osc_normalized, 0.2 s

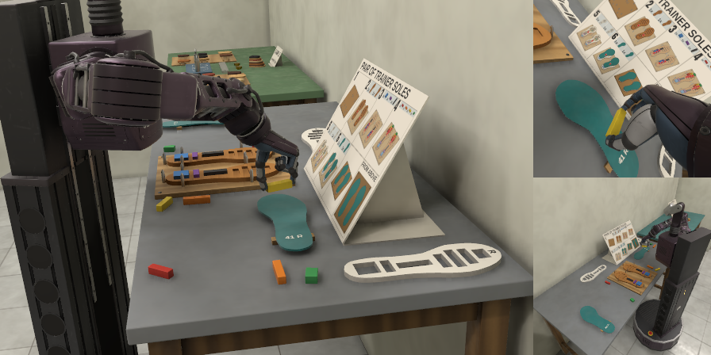R 399 -79 96, -3 3 -100, 78 62 0, 31, tips 12 9 104, 12 69 105, 5 38 53, -8 36 47, -18 35 42. Base. Camera 628 -1138 502, -22 91 -34, 98 21 -5

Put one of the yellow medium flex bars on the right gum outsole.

[-0.142, 0.317, 0.018, 0.022, 0.033, 0.383, 0.61, 0.000, 0.000, 0.000, 0.000, 0.000, 0.000, 0.000, 0.000, 0.000, 0.000, 0.000, 0.000, 0.000, 0.000, 0.000, 0.000, 0.000, 0.000]
